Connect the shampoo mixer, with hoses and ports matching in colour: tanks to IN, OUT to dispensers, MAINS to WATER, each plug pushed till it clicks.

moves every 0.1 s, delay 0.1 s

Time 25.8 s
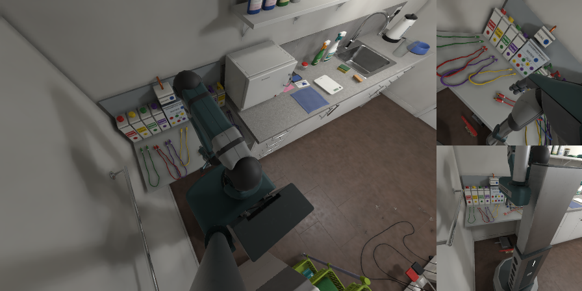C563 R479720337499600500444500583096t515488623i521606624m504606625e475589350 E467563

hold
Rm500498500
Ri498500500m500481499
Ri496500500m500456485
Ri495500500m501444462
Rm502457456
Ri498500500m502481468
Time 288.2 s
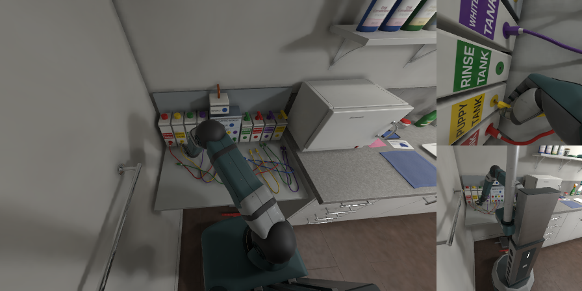C549 R438691413420518557538590523001t516536623i516560625m507545563e495584332 E490549

R500499503500500500500
hold
R499499501
Rt503526489
hold
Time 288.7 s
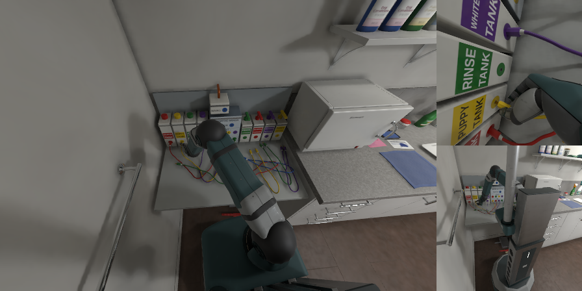C549 R438691414420518558537590523001t516536623i516560625m507545563e495584332 E490549

hold
R499498504t504532485i507466482
R498497506t505533484i508465481
R498496508
R497496509501501501500i508465480
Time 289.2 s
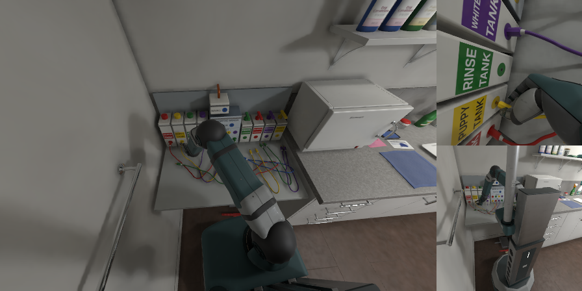C549 R438691414421519558538590523001t515536623i516560625m507545563e495585333 E490549

R497496510
R497495510
R496495512
R496494514t505534483i507465481
R495494513
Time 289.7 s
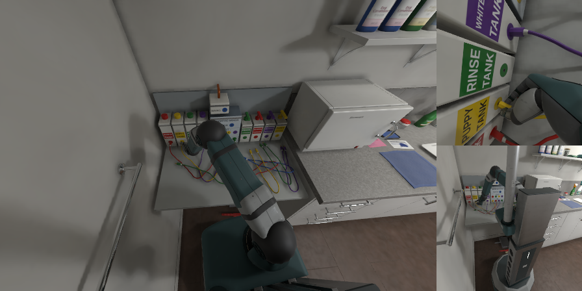C549 R438691416421519558538590522001t514536623i516560625m507545563e495585333 E490549

R495494512
R496496507
R498499502
R498499499
hold
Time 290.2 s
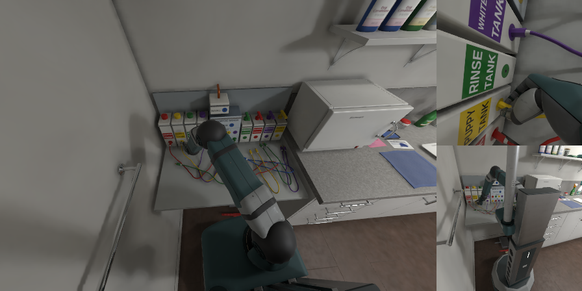C549 R438691417421518559538590523001t514536624i516560625m507545563e495585333 E490549

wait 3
R499499500t502518493i503481493
R500499499t499500500i500499500
Rt500498500i500502500
R501498498t500496500i500504500
R507494495501499499500t500493500i500505500m500500502
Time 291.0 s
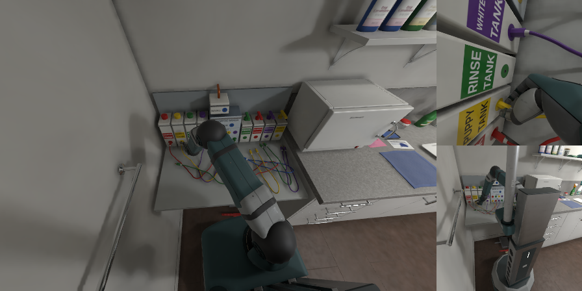C549 R438691416421518559537590523004t514534624i515562626m507545563e496585333 E490549

R515489490502498497500i500505499m500501504
R518486485507492491500i500503500m499500505
R516487480511485486500t501499500i499500500m499500506
R511489480514481482500i500499500m500499504
R507492481515479481500i500498500
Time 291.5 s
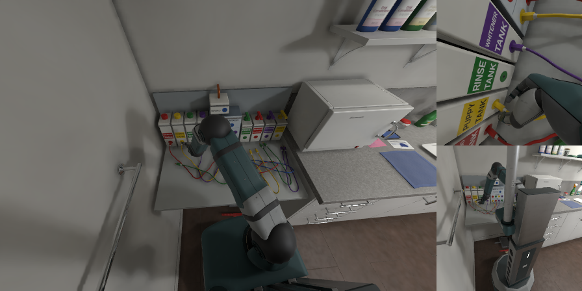C549 R444686410417522551544582536014t514527624i515568625m506545568e499577331 E490549

R504494482515479481500m500500502
R503495482514479481500m500500502
R501495483514479481500
R499496483515479481500m500500502
R498497483515479481500
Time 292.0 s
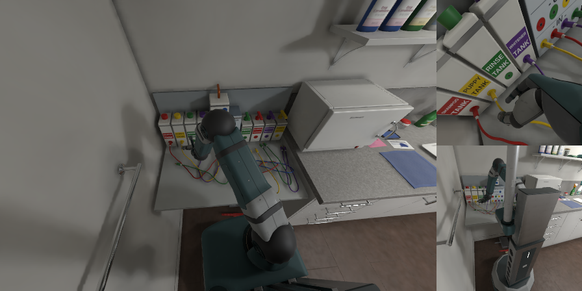C549 R447683400413541527547552571012t515528624i515566625m507544572e501571328 E490549

R498498482515479480500
R497498482515479481500m500499501
R496498482515479481500
R495500481514480481500
R495503481514481483500
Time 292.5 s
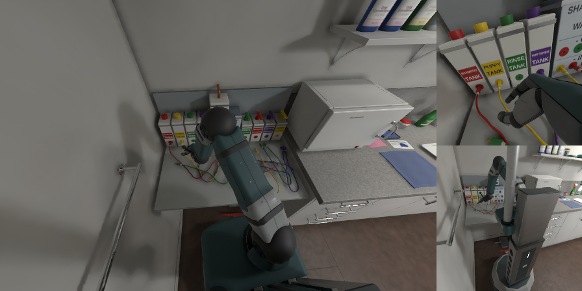C549 R447683390425565511527515595012t515528624i515566625m507544574e501567325 E490549

R496505485510486488500
R497506489505492493500
R498505494
R498502497501499500500
hold
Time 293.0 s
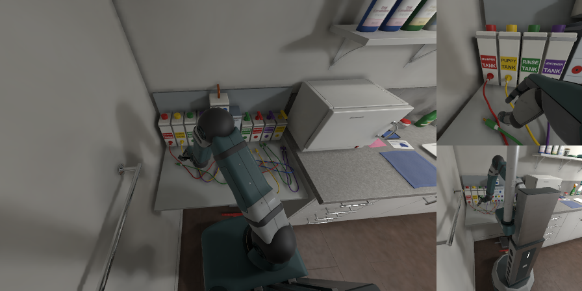C549 R446686384436577507507497600012t515528624i515566625m507543574e499567323 E490549

R500500500500500500500
hold
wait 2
R499500500
R499501499
R497502498500499500500
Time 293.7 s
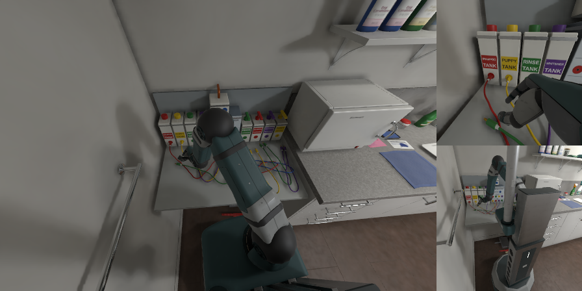C549 R445686383436576507507496600012t515528624i515566625m507543574e499567323 E490549

R494504497
R492507497500498500500
R491510496500498500500
R490512496500498500500
R490514496500498500500
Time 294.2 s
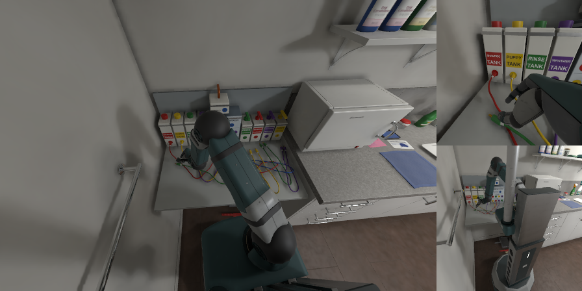C549 R442689382436576505504496600012t515528624i515566625m507543574e497570324 E490549

R491517496500498500500
R493519497
R496516498
R499511499
R499506498500500500500
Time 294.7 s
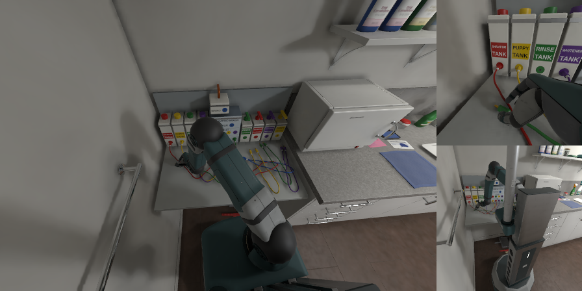C549 R438697380436576504502497600012t515528624i515566625m507543574e493577326 E490549

R499503496500499500500
R499501494
R499501494500499500500
R499504496
R499508498
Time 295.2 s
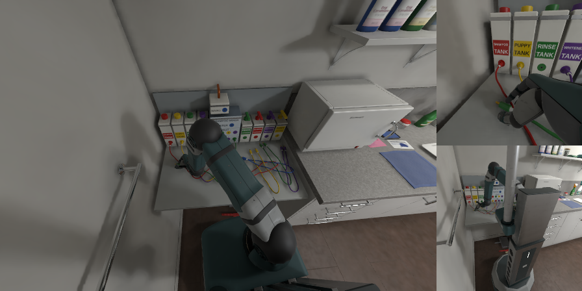C549 R437699378436576503501496600012t515528624i515566625m507543574e492578326 E490549

R500507500
hold
Rt499503501i500495500
hold
Rt498503500i500494500
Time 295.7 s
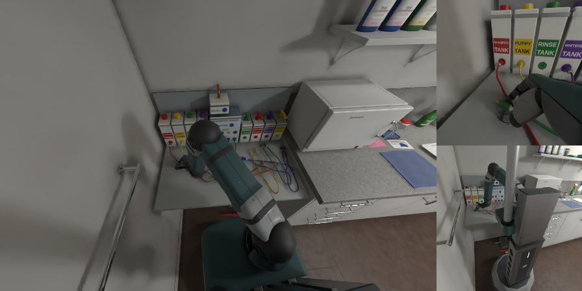C549 R437700378435576503501496600010t517529624i516565626m507543574e491580327 E490549

Rt497505500i500494500
Rt497505500i500494500
Ri501494500
Rt498508498i501491498
Rt500520493i504479492m500500498
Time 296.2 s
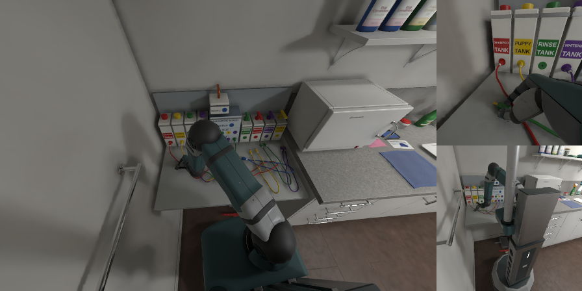C549 R437700378435576503501497600004t518532625i516559627m507543574e491580327 E490549

Rt501531487i506470485m500500497
Rt501533485i506468483m500500497
Ri505468483m500500497
Rm500500497
Rm500500497
Rm500500497
hold
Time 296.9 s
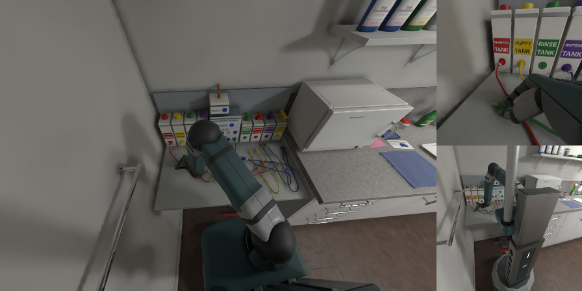C549 R437701378435576503500496600002t518533625i516557626m507544568e491580327 E490549

Rm500500497
hold
Rm500500497
hold
Rt500525490i504475489m500501499
R500501500t500509497i501491497m500500501
R500500500t500499500i500501500
Rt500497500i499503500
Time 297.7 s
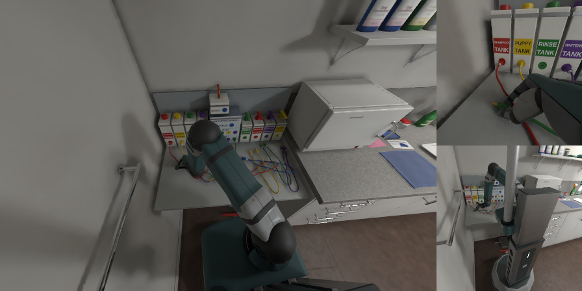C549 R437700378435576503500496600003t518533625i516558626m507544564e491580326 E490549

Rt500495500i499505500
Rt497505499i500495499m499500509
Rt498512497i502489497m500500507
Rt498514497i502486496m500500502
Rt499514496i502486495m500500497
